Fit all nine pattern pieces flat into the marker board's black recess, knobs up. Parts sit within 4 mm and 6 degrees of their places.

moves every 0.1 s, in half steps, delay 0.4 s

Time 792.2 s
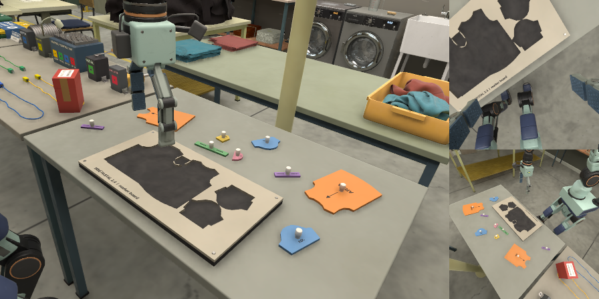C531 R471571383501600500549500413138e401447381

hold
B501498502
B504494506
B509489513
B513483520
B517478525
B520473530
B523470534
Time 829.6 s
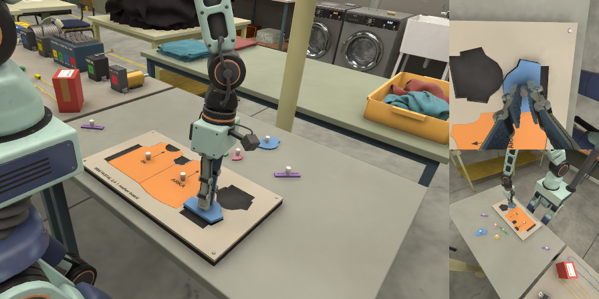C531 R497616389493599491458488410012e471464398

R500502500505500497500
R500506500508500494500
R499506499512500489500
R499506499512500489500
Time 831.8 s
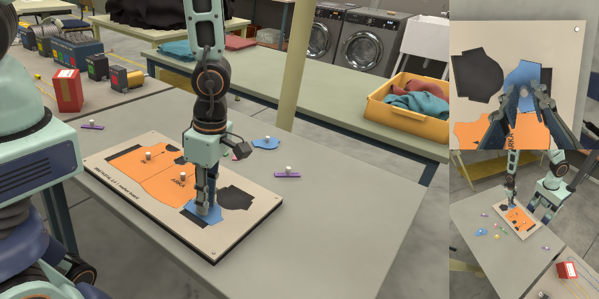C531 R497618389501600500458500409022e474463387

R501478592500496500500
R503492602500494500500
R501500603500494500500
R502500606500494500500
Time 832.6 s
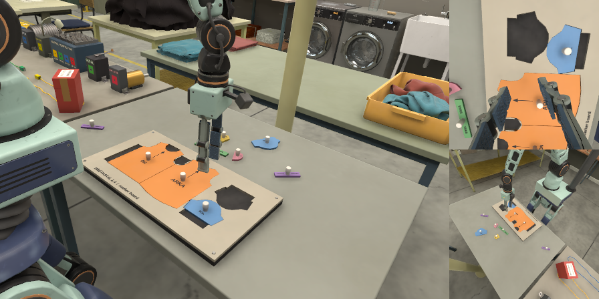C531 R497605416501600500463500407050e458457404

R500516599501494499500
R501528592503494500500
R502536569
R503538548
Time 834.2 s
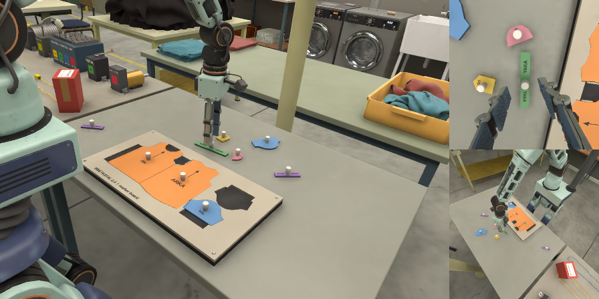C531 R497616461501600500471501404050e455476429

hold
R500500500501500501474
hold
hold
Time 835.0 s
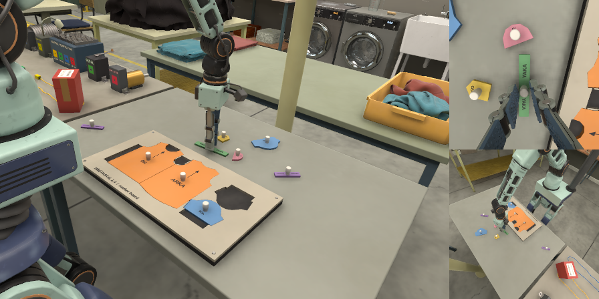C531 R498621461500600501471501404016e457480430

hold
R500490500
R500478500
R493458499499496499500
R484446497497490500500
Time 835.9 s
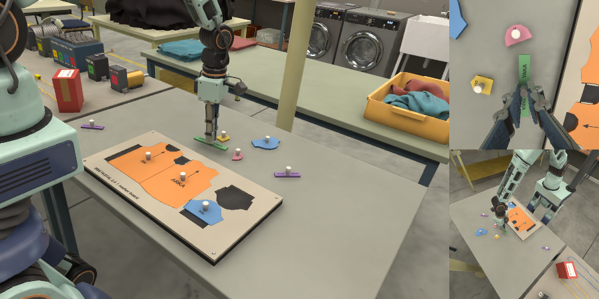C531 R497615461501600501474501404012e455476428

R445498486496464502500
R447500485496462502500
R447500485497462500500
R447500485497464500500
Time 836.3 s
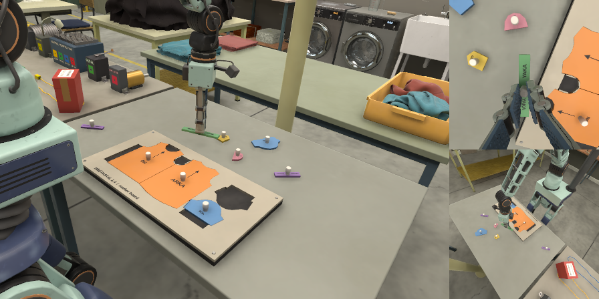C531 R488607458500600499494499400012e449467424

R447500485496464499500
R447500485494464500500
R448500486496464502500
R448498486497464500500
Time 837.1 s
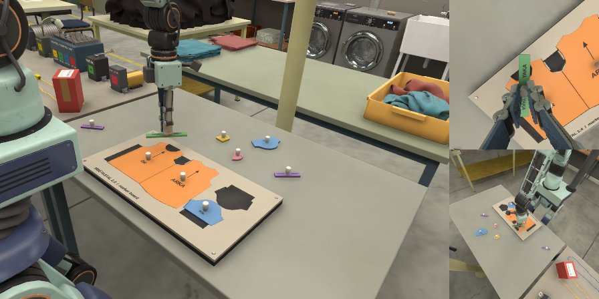C531 R465607452502600494548493412012e439460421

R450512484497464497500
R448516486497464497500
R451520486499464499500
R455520487499468499500
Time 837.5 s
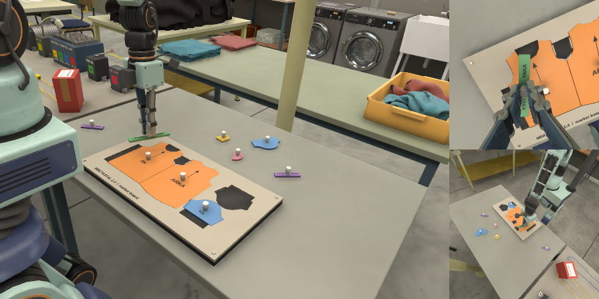C531 R453607448505600493570491429012e433458421

R464518489499476499500
R474516493499484499500
R487510496500492500500
R497506497
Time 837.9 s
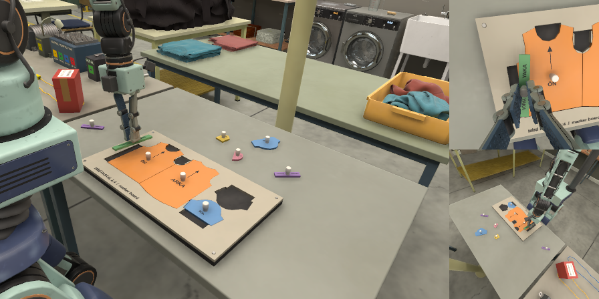C531 R443611445510599493586488450012e425458423

hold
hold
hold
R499508501500498500500
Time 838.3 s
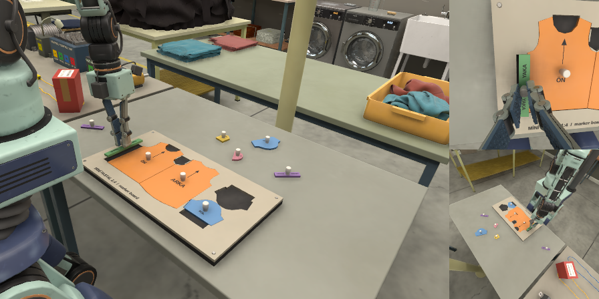C531 R438614444511599494590487459012e420460426

R497516503
R499514501
R500508500
R497504500
R496502499
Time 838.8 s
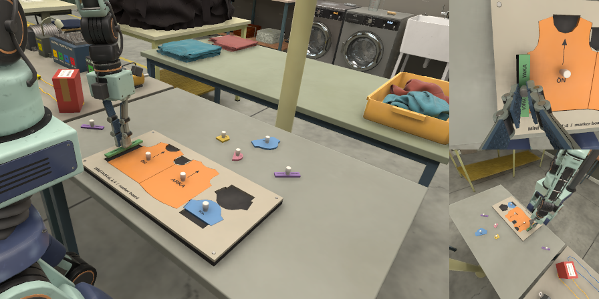C531 R438614444511599494591488460012e420461426

R496500499
hold
R500502500502500504500
R501506499505500510500
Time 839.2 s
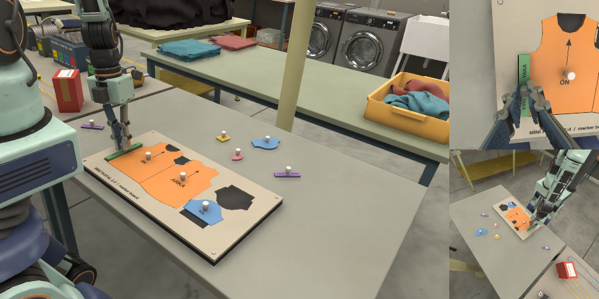C531 R437617444511599494591488460012e420462428

R503508497508500515500
R504506498509500516500
R503504500506500511500
hold
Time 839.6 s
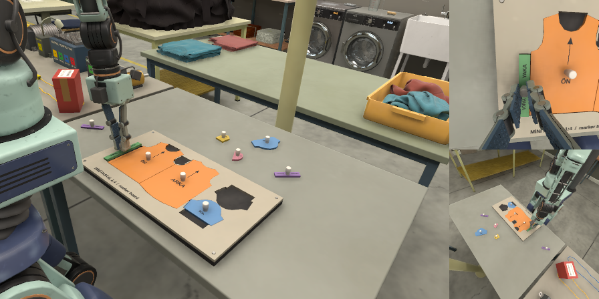C531 R437617444510599494591489460012e420462428

R500502500
R500502500500500500500
hold
hold
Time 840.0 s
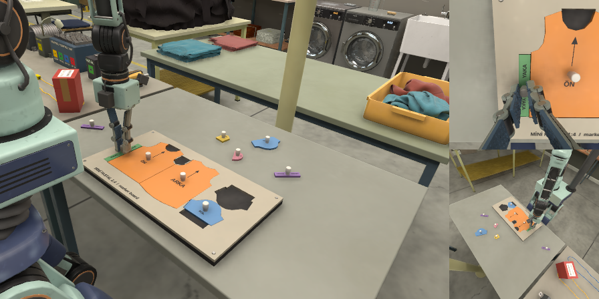C531 R438618443500600500591500459012e434462425

R500502500501500499511
hold
hold
R500500500500500500500
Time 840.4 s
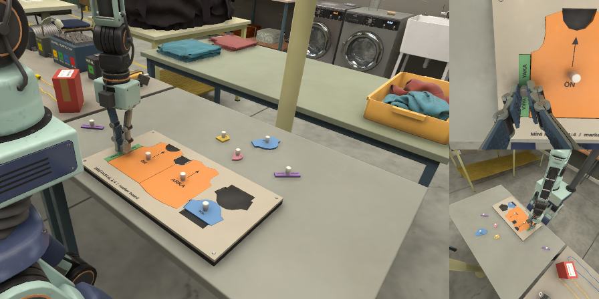C531 R438618443499600500591501460012e435462425

hold
hold
hold
hold
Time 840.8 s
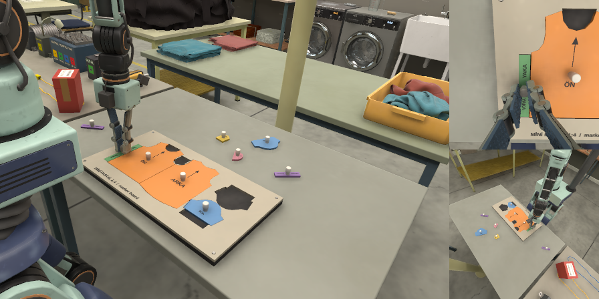C531 R438618443500600500591500460012e435462425

R500490500
R499478501500500500527
R491460510
R480448525
R460450548
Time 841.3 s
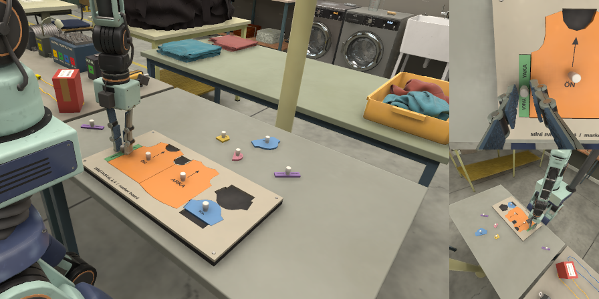C531 R438618444500600500591500460023e435462425

R444462565
R433480577
R429494582
R429502582e464524535
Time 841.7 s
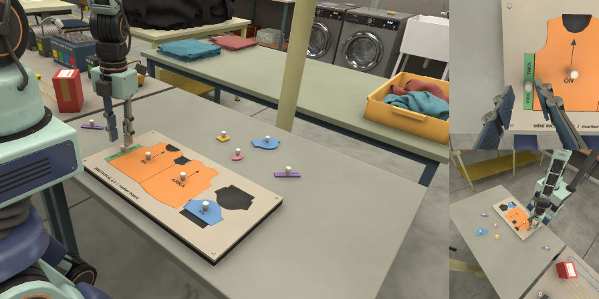C531 R436610446500600500591500460043e432457419

R429504582501502499500e465528536
R432514579e463534542
R435524576
R449536559
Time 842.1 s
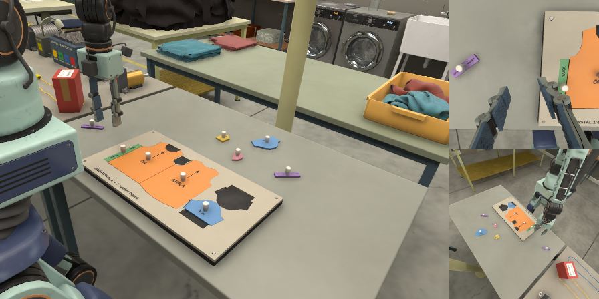C531 R422605461500600500591500460050e423457422

R464542540
R483534519
R495520509
R501508501
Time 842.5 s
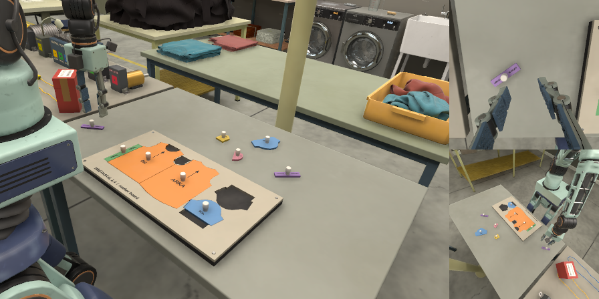C531 R407608479501600500591499459050e415465431

hold
hold
hold
R499516499501500501476
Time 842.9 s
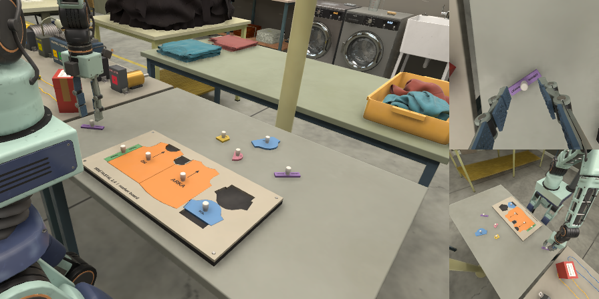C531 R402615484501600500591499459050e411472437

R497532497
R497532497
R500520500
R500508500
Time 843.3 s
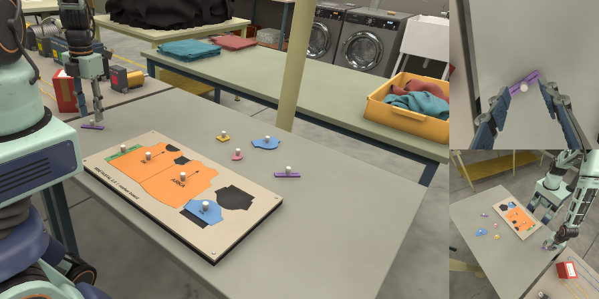C531 R403615484500600500591500459050e412472437

hold
hold
R500500500500500500474
hold
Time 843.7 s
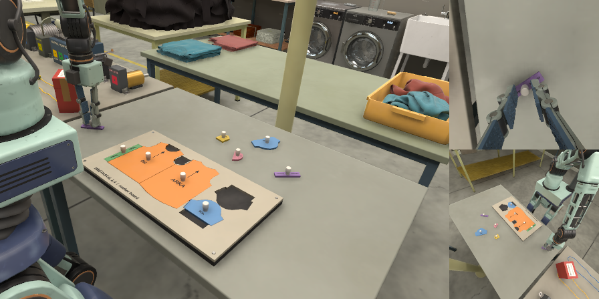C531 R402621484500600501591501459026e411475439

hold
hold
hold
hold
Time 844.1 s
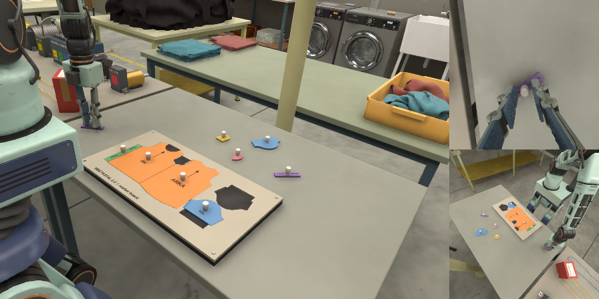C531 R402621484500600501591501459024e411476440

hold
hold
R500490500
R503476500
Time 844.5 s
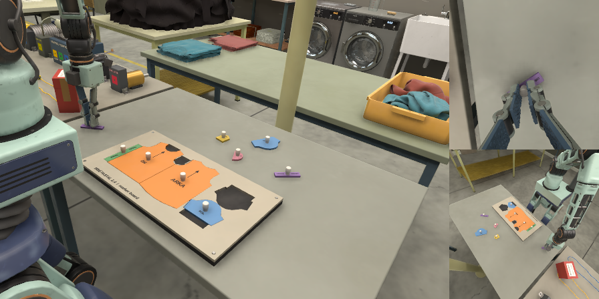C531 R402621484500600501591501459012e411476440

R517456496500502500500
R534442492500504500500
R557436487500506500500
R578442482500508500500
R592458478501510501500
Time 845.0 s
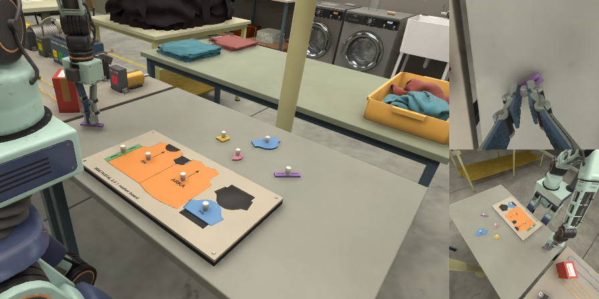C531 R403618484500600501591501459012e411474438

R598476475501510501500
R603490472503512500500
R602496470501512499500
R600500466501512499500
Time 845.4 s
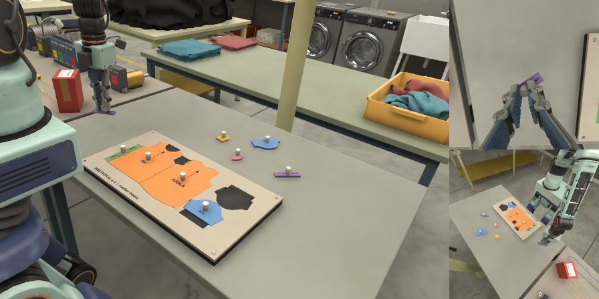C531 R416605481500600502589501454012e419464430

R597500461501512499500
R595500457504512498500
R588500453504512498500
R582500447503512500500
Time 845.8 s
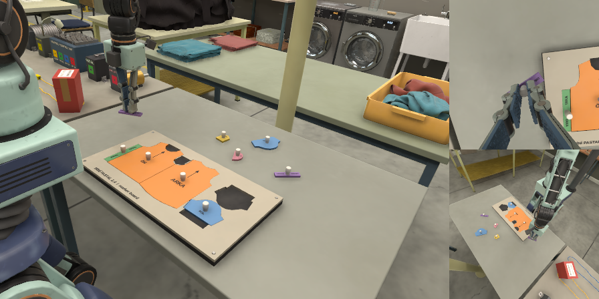C531 R438603474500600504584502447012e431460424

R577500440501514499500
R570500437501514499500
R564500431501512499500
R558500426501512499500
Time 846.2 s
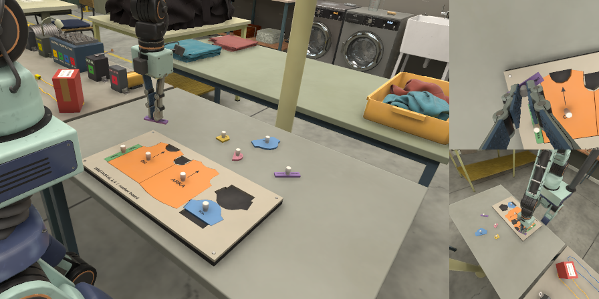C531 R459603464500600506579504439012e442458418

R552500421501512499500
R545500414503512500500
R539500409503512500500
R533500403501512499500
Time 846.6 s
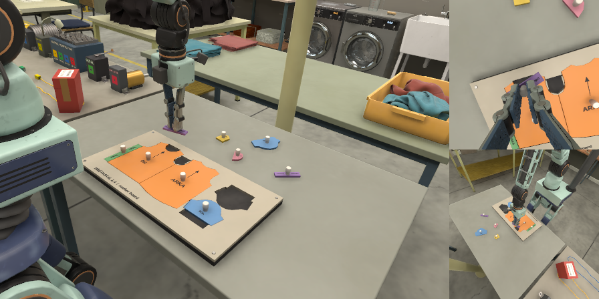C531 R474603450502600508573504432012e450456409

R529500402501512499500
R524500398501514499500
R520500394501514499500
R515500393501512499500
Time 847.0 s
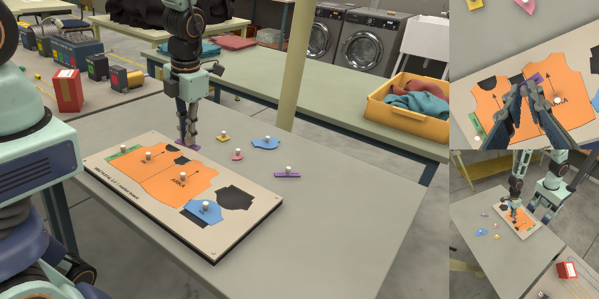C531 R483603431503599510566506426012e457454397

R513504393501510499500
R510516396503510500500
R507530402503510500500
R507540423500510500500
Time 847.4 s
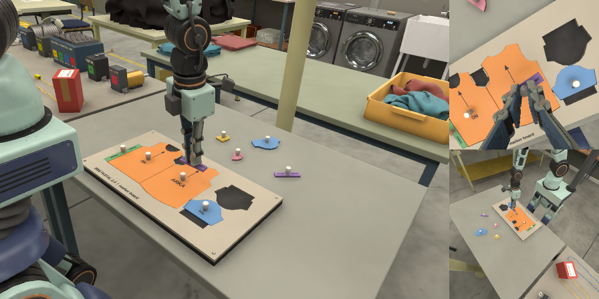C531 R488603408505599512559506419012e461451383

R504542447
R501534472499504499500
R501522487
hold
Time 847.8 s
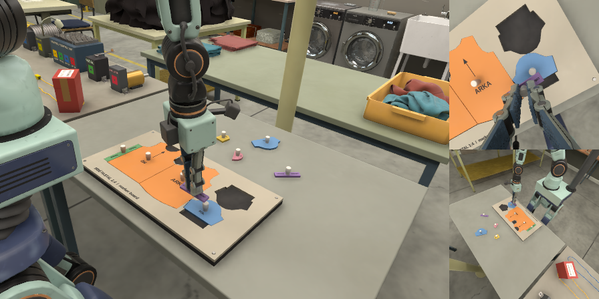C531 R490607387506599514553508416012e466453365

hold
R500500500
hold
R500502500
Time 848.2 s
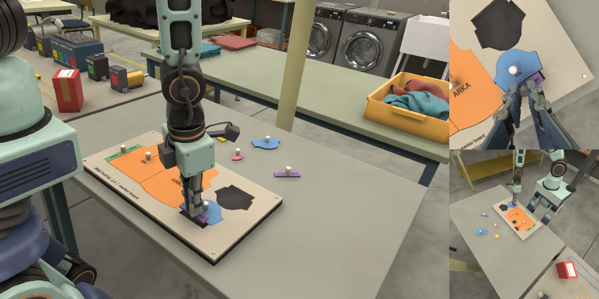C531 R491614381507599513551508414012e473458361

R499508499
R500516497
R501514499
R500508500
R499502499
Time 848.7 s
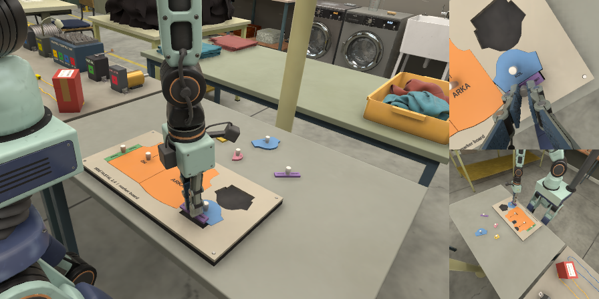C531 R491614381507599513551507414012e473458361

R500500497
R501500496
R500500497499500501500
R500504500495500503500
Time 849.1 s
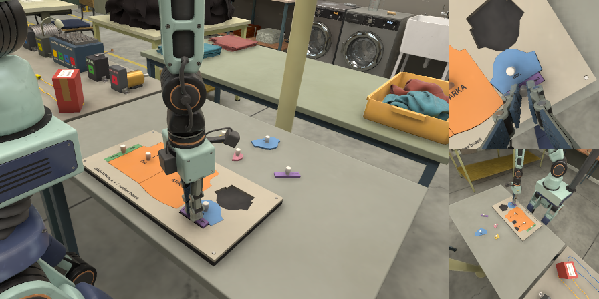C531 R491617381507599513551507414012e476461361

R501506501489500506500
R503508503485500508500
R503506503482500508500
R501504501488500505500
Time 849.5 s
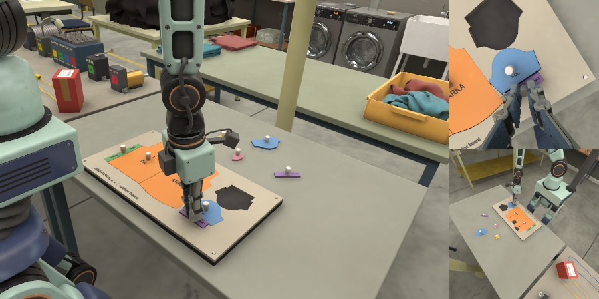C531 R491617380507599513551507414012e476461361

R501502501
hold
hold
R500502500500500500510
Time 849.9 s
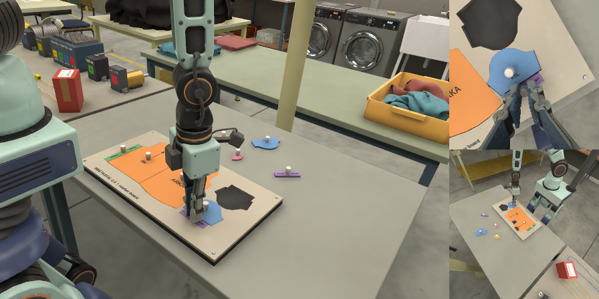C531 R491618381501600502551501414012e476461375

hold
hold
hold
hold
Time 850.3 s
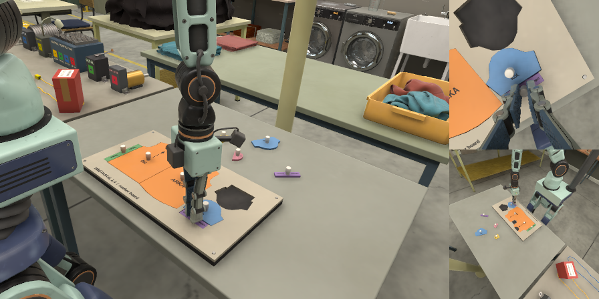C531 R491618381500600500551500414012e476462378

hold
R501490501
R502480504500498500528
R504466514500496500500
R509458529500490500500
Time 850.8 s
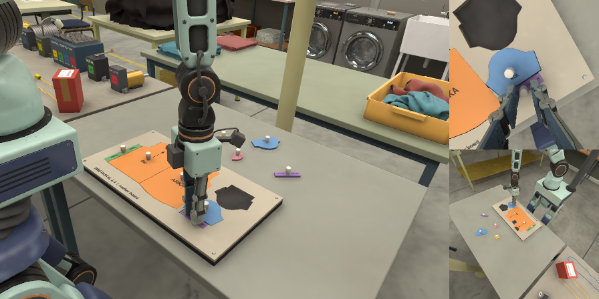C531 R491618381500600500551500414022e476462378

R520464553500480500500
R530480575500472500500
R533492592500468500500
R535498599500464500500
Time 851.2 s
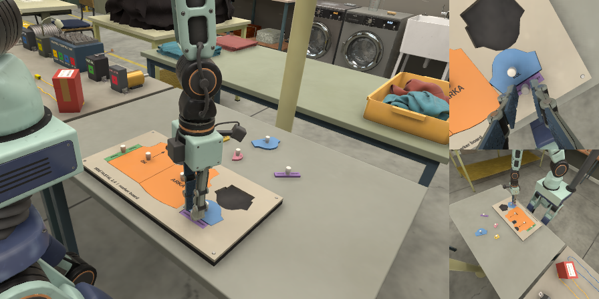C531 R491614383501600500552500414028e472459378

R537500600500464500500
R537502600500464500500
R537504603500464500500
R538506601501464499500
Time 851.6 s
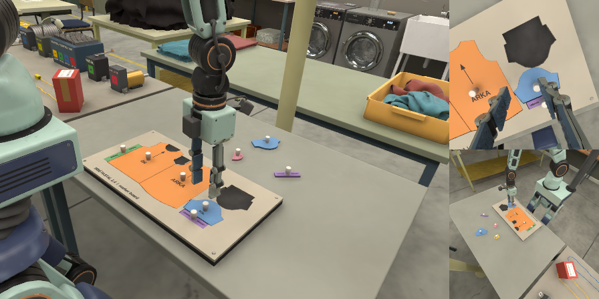C531 R497609398501600500567500426050e468457384

R537510600503464500500
R537514600503464500500
R537516597501464499500
R532518587501468499500
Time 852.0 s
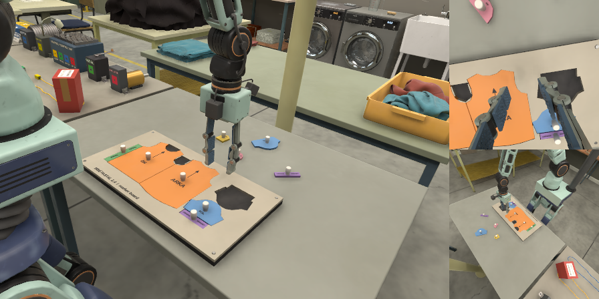C531 R505609420500600500585500447050e471462394

R525516568501476499500
R518514549501482499500
R510510525
R503506508
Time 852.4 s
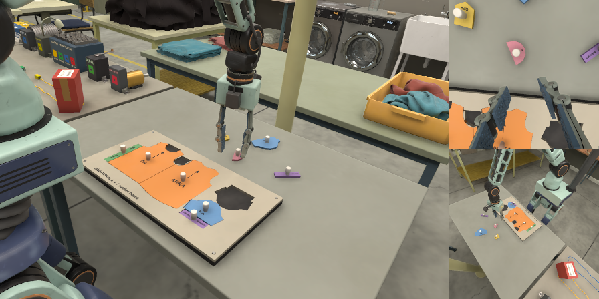C531 R513612441500600500596500471050e476472403

R501502501
hold
hold
R500516500500500500476
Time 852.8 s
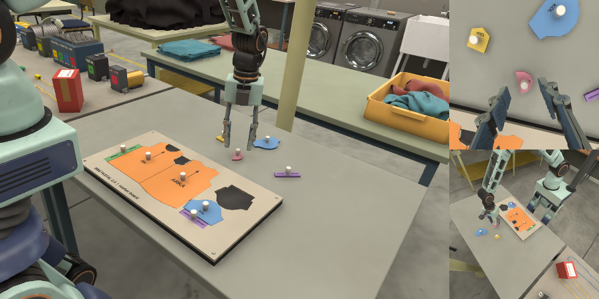C531 R517615452500600500599500485050e479479408

R500530500
R499530499
R500520500
hold
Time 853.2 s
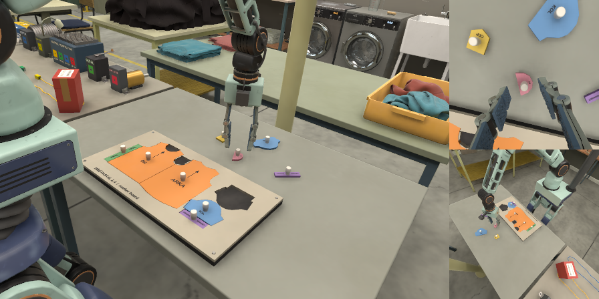C531 R517615453501600500599500485050e479479408

R500504500
hold
R499500499500498500474
hold
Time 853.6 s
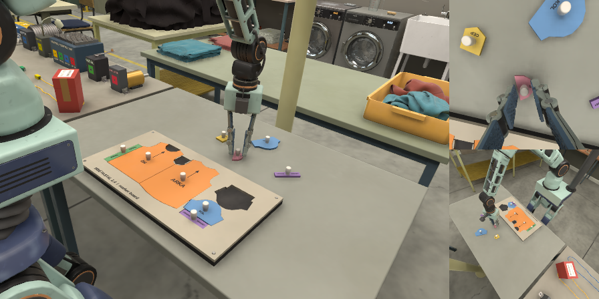C531 R517621453500600500599500485026e481483409

hold
hold
hold
hold
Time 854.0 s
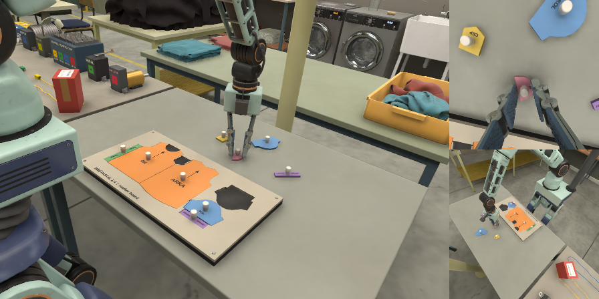C531 R517621452500600500599500485026e481483409

hold
hold
R500490500
R500476500500502500500
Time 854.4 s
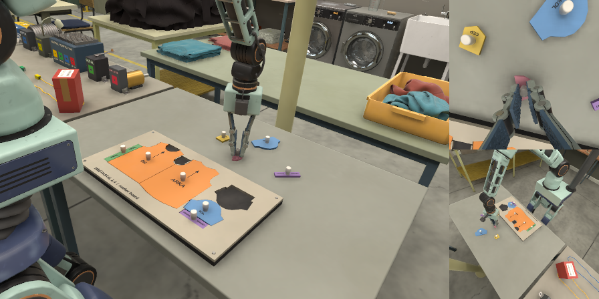C531 R517621452500600500599500486012e481483409

R497458500500506500500
R492446500500512500500
R483444501500520500500
R476454500499528499500
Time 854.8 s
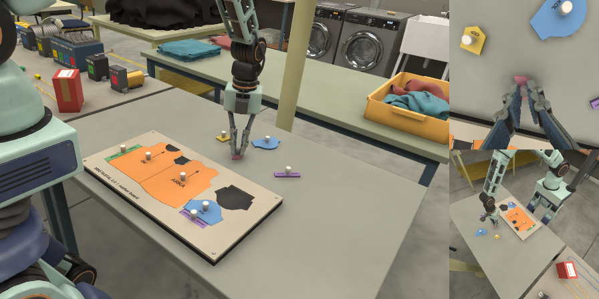C531 R517620452501600500599500486012e480483409

R475474501499534499500
R473490500496536499500
R472500499496536499500
R470500500499538499500
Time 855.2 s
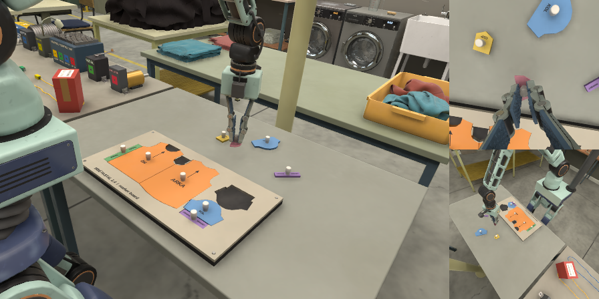C531 R514609452501600501597499474012e476475407

R470500500499538499500
R470500500497538500500
R470500500497536500500
R472500499497536500500
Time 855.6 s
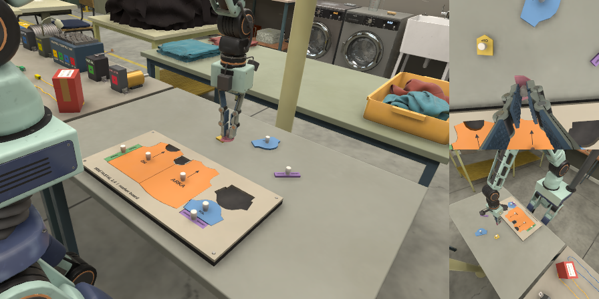C531 R508607453502600498586497449012e469470410

R470500500496538499500
R470500500496538499500
R470500500497536500500
R470500500497536500500
